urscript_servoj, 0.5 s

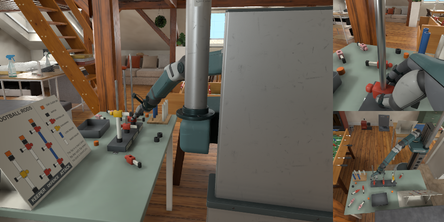R joints -42 90 36 1 54, 648 584 73, -2 64 -76, 100 3 0, 17, tips 16 29 125, 21 61 125, 5 62 125. Torso joints 696. Base. Camera -611 123 504, 94 20 -28, 21 -98 0
servoj([-0.7381, 1.5701, 0.6359, 0.0197, 0.9484])
rq_move(209)
set_thumb([0.016, 0.029, 0.125])
set_index([0.021, 0.061, 0.125])
set_middle([0.005, 0.062, 0.125])
set_torso([0.696])
set_base([0.000, 0.000, 0.0000])

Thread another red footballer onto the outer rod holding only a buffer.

servoj([-0.7383, 1.5715, 0.6337, 0.0204, 0.9490])
rq_move(175)
set_thumb([0.015, 0.021, 0.124])
set_index([0.021, 0.070, 0.125])
set_middle([0.005, 0.070, 0.125])
set_base([0.000, 0.000, -0.0001])
